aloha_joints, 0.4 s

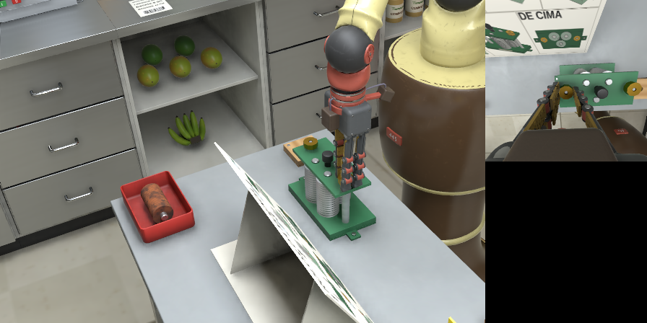R joints -28 12 32 91 -1 45 32, 530 260 144, 1 0 -100, -6 -100 0, 29. Torso joints 260. Base. Camera 1118 1112 968, -32 -73 -60, -89 45 -9
[-0.483, 0.206, 0.553, 1.586, -0.011, 0.782, 0.551, 0.22, 0.260, 0.000, 0.000, 0.000]

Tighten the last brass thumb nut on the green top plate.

[-0.480, 0.203, 0.554, 1.591, 0.001, 0.778, 1.377, 0.15, 0.260, 0.000, 0.000, 0.000]
